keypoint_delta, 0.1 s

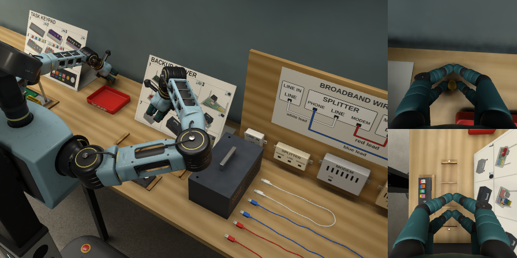R -142 862 988, -34 92 20, 54 2 84, 0, tips 19 -6 130, 19 8 131, -19 6 130, -19 -7 130. L -419 1039 1491, 27 84 47, 86 0 -50, 0, tips 19 8 130, 19 -5 130, -19 -15 131, -19 15 131. Base. Camera 1872, 0 69 73, 100 0 0

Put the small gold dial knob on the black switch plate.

R500500500t500501499i500497499m500497499r500504499 L501476495500501500500501500t500497499i500504498m500506498r500495499 B500500500
